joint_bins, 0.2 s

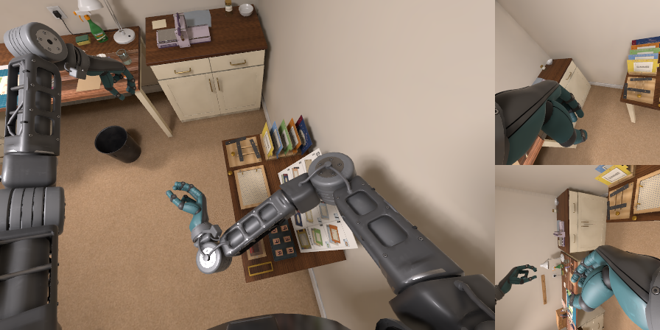R joints 61 1 -117 108 -24 -89 -122, 376 188 454, 60 77 23, 67 -32 -67, 22, tips 15 29 125, 24 65 125, 6 65 125, -10 40 66. L joints 65 30 -33 53 59 -82 -30, 711 328 510, -11 8 -99, -80 59 13, 22, tips 15 -28 125, 23 -65 125, 6 -65 125, -10 -40 66. Torso joints 768. Base. Head -8 69. Camera 215 -7 1002, 36 -5 -93, -13 -99 0

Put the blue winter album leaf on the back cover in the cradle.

128 128 128 128 128 128 128 58 128 128 128 128 128 128 128 128 128 128 128 128 128 128 128 128 128 128 128 58 128 128 128 128 128 128 128 128 128 128 128 128 128 127 135 112 128 128
